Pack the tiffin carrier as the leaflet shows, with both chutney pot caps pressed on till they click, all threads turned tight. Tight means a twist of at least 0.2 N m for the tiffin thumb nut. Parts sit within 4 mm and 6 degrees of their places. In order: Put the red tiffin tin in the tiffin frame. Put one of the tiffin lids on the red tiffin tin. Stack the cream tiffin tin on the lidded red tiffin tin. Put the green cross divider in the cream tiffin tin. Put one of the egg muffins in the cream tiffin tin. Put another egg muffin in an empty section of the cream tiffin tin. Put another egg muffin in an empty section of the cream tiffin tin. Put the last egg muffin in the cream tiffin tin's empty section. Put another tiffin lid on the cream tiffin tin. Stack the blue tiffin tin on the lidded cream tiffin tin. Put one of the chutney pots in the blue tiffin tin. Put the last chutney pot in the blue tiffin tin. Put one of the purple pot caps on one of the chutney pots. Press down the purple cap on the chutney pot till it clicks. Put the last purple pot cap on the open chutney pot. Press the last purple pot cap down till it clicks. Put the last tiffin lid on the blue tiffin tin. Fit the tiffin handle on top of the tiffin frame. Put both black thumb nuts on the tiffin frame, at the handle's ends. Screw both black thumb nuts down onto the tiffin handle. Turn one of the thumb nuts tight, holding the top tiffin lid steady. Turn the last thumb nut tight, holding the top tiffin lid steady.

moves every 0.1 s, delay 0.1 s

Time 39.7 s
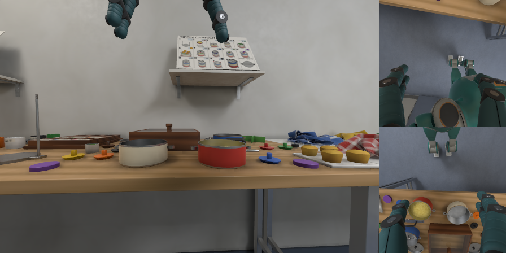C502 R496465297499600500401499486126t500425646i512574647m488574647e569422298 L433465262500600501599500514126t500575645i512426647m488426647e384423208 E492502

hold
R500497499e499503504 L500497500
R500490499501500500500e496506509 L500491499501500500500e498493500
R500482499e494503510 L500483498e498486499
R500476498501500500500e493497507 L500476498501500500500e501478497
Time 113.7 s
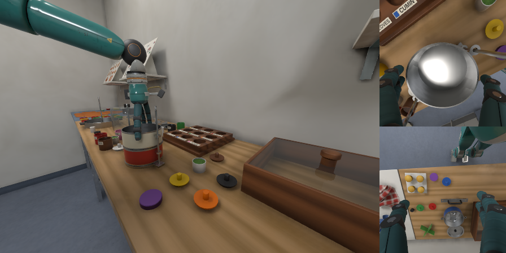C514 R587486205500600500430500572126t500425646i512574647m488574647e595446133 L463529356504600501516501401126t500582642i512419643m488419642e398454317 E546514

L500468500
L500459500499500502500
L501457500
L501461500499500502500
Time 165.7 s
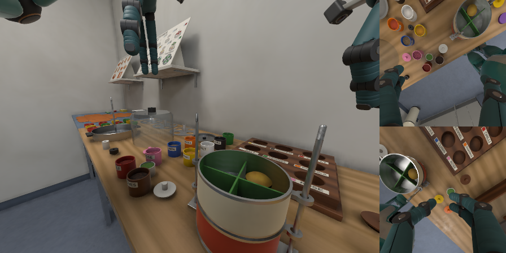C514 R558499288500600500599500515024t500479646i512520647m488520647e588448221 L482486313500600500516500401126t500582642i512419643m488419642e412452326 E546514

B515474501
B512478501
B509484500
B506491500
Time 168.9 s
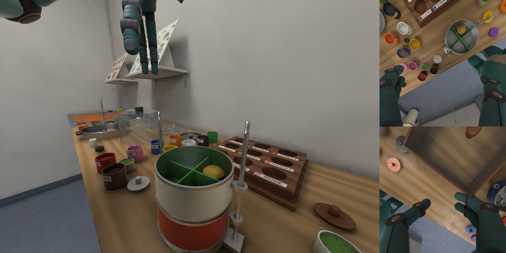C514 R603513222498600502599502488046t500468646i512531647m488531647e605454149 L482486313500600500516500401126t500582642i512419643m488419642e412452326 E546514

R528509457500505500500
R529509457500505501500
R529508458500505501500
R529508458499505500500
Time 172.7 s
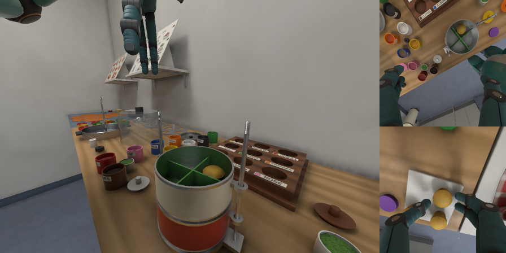C514 R670547120495600503586506449046t500468646i512531647m488531647e601473134 L482486313500600500516500401126t500582642i512419643m488419642e413452326 E546514

hold
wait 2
Rt500506500i500494500m500494500
hold
Rt500506500i500494500m500494500
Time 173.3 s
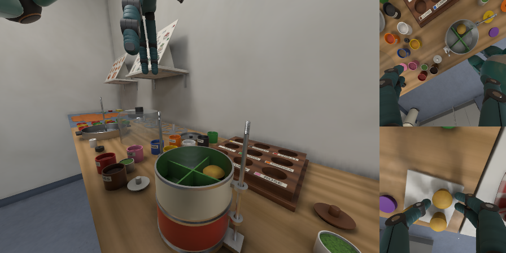C514 R670547121495600503586506449044t500469646i512530647m488530647e602473134 L482486313500600500516500401126t500582642i512419643m488419642e413452326 E546514

Rt500502499i500499499m500498499
Rt500504499i500497499m500497499
hold
R500498500i500496499
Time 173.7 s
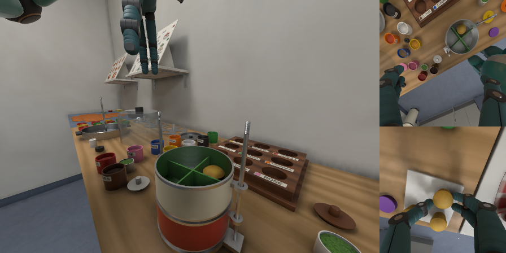C514 R670547121495600503586506449034t500474646i512526647m488524646e602473134 L482486313500600500516500401126t500582642i512419643m488419642e413452326 E546514

R500493500t500503499
R498487503m500499500
R496483506
R490482513500498500500
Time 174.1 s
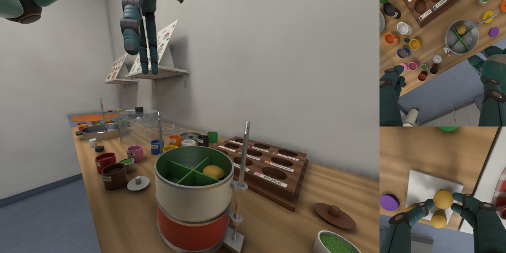C514 R670544121495600503586506449032t500475645i512526646m488523646e601471133 L482486313500600500516500401126t500582642i512419643m488419642e413452326 E546514

R483484523500497500500
R477485532500496500500
R473486538501495500500
R471487542501495500500
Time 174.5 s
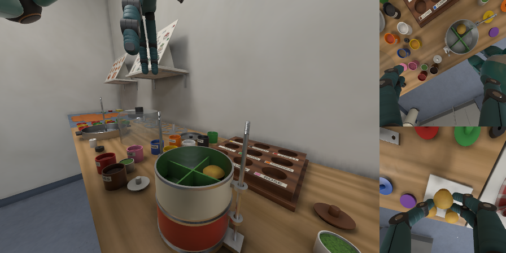C514 R663537130495600502588505452031t500476645i512526646m488522646e594459125 L482486313500600500516500401126t500582642i512419643m488419642e413452326 E546514

R469489543500495501500
R469489543500495501500
R470489543501496501500
R470489542501496501500
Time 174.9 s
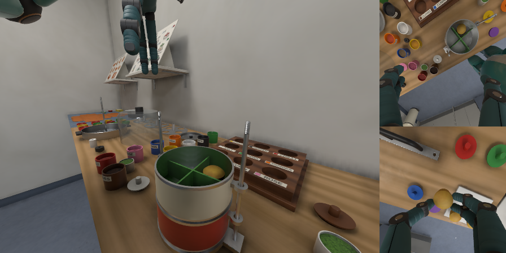C514 R650532149495600502591505459031t500476645i512526646m488522646e587452119 L482486313500600500516500401126t500582642i512419643m488419642e413452326 E546514

R469490542501496501500
R470489543501496500500
R470489543500496500500
R470490542500496501500
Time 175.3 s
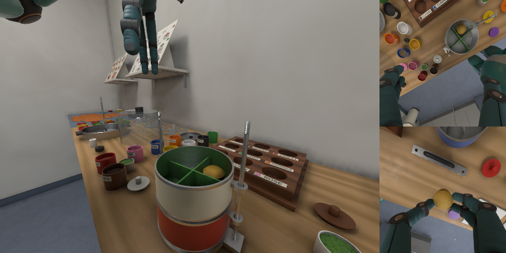C514 R636527167495600502593505465031t500476645i512526646m488522646e585450118 L482486313500600500516500401126t500582642i512419643m488419642e413452326 E546514

R470490542501496501500
R470490543500496501500
R470490543500496500500
R470489543500496500500i500496500e515503518
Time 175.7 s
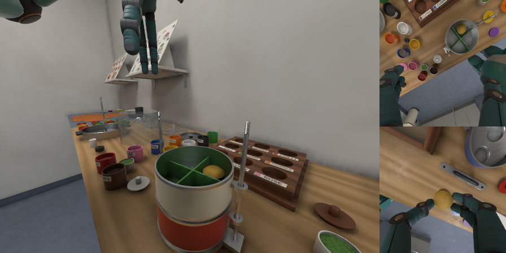C514 R623522186495600501595505470031t500476645i512526646m488522646e589451122 L482486313500600500516500401126t500582642i512419643m488419642e413452326 E546514

R470489542500496501500e517502523
R470489542501496501500e518502527
R470491542500496501500m500499500e519504530
R470490543500496500500e519503535
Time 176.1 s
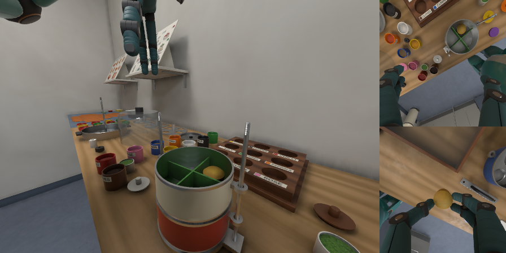C514 R610518205494600501597506476031t500476645i512525647m488522646e597453131 L482486313500600500516500401126t500582642i512419643m488419642e413453326 E546514

R470490543500496500500e517500537
R470490542501496500500e515500541
R470490542500497500500
R470490542500497500500
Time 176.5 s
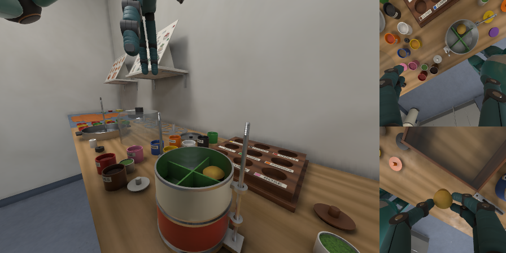C514 R596514223495600501598505482030t500476645i512525647m488521646e604454148 L482486313500600500516500401126t500582642i512419643m488419642e413453326 E546514

R470489543501496500500
R470490542501496501500
R470490542500496501500
R470490542500496500500e495494552
